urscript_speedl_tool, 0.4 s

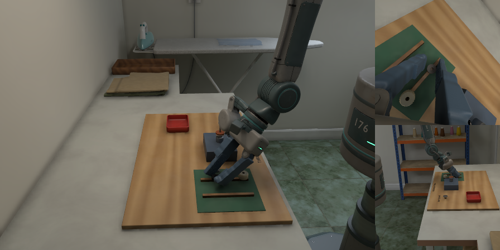R 59 435 607, -62 76 -19, -48 -17 86, 25. Camera 472, 0 45 89, 100 1 0

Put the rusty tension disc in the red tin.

speedl(in_tool([0.009, 0.003, -0.009, 0.00, 0.00, 0.00]), a=5)
rq_move(183)
